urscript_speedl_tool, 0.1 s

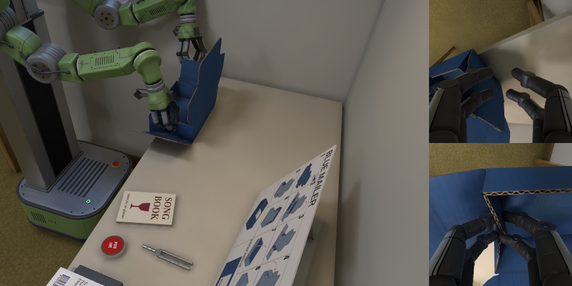R -103 759 925, 27 96 -3, 31 -6 95, 0, tips 18 -5 144, 18 8 142, -18 4 141, -18 -11 147. L -41 696 1234, 15 90 -40, 72 18 67, 25, tips 18 23 144, 18 -18 143, -18 -17 143, -18 17 143. Base. Camera 802, 4 67 74, 100 -6 0

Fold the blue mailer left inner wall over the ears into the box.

speedl(in_tool([0.000, 0.000, 0.000, 0.00, 0.00, 0.00]), a=5) # right
rq_move(255) # right
set_thumb([0.000, 0.000, 0.000]) # right
set_index([0.000, 0.000, 0.000]) # right
set_middle([0.000, 0.000, 0.000]) # right
set_ring([0.000, 0.000, 0.000]) # right
speedl(in_tool([-0.065, -0.064, 0.034, 0.36, 0.37, -0.97]), a=5) # left
rq_move(154) # left
set_thumb([0.000, 0.000, 0.000]) # left
set_index([0.000, 0.000, 0.000]) # left
set_middle([0.000, -0.038, -0.003]) # left
set_ring([0.000, 0.000, 0.000]) # left
set_base([0.000, 0.000, 0.00])
